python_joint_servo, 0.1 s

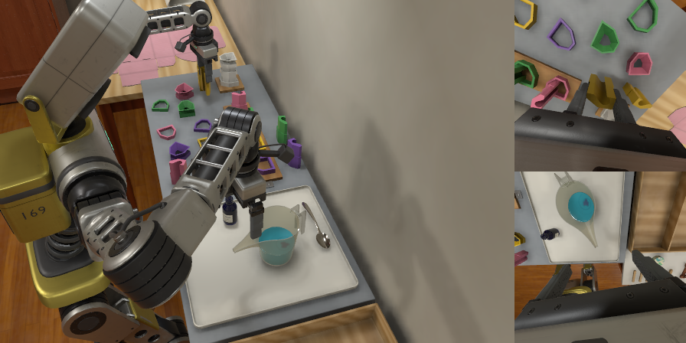R joints -4 123 27 127 -51 87 -135, 295 -276 1122, 0 0 -100, 0 -100 0, 110. L joints 91 60 -87 74 89 -94 17, 499 419 980, 0 0 -100, -4 100 0, 41. Torso joints 412. Base. Camera 45 -815 1806, 33 63 -70, 89 -46 1
right.servo_j([-0.063, 2.145, 0.479, 2.208, -0.884, 1.513, -2.363])
right.gripper.move(0.110)
left.servo_j([1.583, 1.049, -1.513, 1.300, 1.557, -1.640, 0.293])
left.gripper.move(0.041)
torso.move(0.412)
base.move(0.000, 0.000, 0.000)

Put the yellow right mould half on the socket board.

left.servo_j([1.651, 1.010, -1.476, 1.308, 1.567, -1.744, 0.231])
left.gripper.move(0.031)
